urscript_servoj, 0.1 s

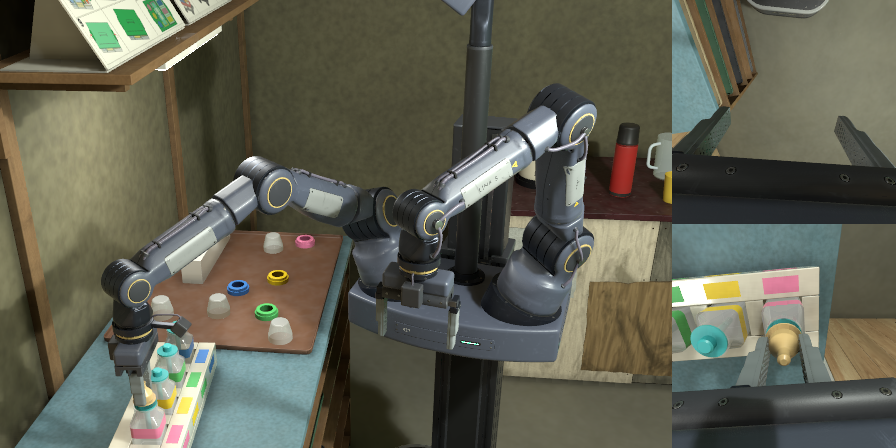R joints 11 57 -25 45 3 73 46, 611 -444 153, 0 0 -100, 94 33 0, 30. L joints -36 34 -6 89 -15 69 38, 445 15 279, 0 0 -100, 0 100 0, 110. Torso joints 563. Base. Camera 1516 303 988, -84 -34 -41, -37 93 -1
servoj([0.1944, 0.9872, -0.4409, 0.7805, 0.0441, 1.2660, 0.7984]) # right
rq_move(185) # right
servoj([-0.6282, 0.5903, -0.0991, 1.5448, -0.2618, 1.2050, 0.6589]) # left
rq_move(0) # left
set_torso([0.563])
set_base([0.000, 0.000, 0.0000])

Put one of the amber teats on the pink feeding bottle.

servoj([0.1985, 0.9956, -0.4394, 0.7868, 0.0453, 1.2502, 0.7971]) # right
rq_move(192) # right
set_base([0.000, 0.000, -0.0003])
